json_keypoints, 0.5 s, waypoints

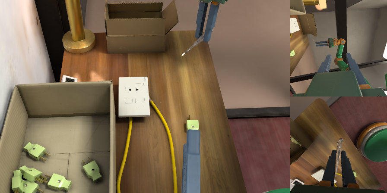R 242 -405 101, 7 15 -99, -76 65 4, 12. L 338 -17 217, -14 -97 18, 2 18 98, 39. Camera 423 257 642, -4 -66 -75, -100 5 1
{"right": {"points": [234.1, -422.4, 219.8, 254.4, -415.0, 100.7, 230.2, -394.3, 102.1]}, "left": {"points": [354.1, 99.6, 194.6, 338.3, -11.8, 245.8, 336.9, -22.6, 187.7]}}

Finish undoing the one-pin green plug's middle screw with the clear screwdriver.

{"right": {"points": [230.0, -422.4, 137.8, 247.2, -415.8, 18.8, 231.1, -403.6, 18.8]}, "left": {"points": [355.1, 100.5, 194.5, 338.3, -10.3, 246.6, 337.6, -21.7, 188.6]}}
